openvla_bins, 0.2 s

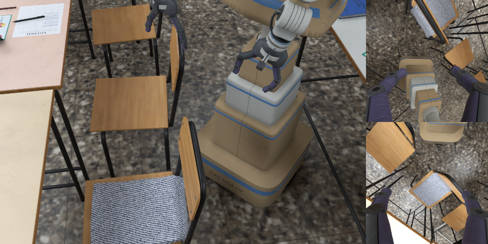R -53 -269 1230, 1 66 75, 79 45 -41, 126, tips 0 -74 146, 0 74 147. L 198 -121 1109, -26 53 81, -84 -54 8, 81, tips 0 52 147, 0 -45 147. Camera 1800, -1 -66 -75

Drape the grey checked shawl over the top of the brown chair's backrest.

120 122 131 128 128 128 255 128 128 128 128 128 128 111 157 145 137 103 132 130 128 124 128 128 133 128
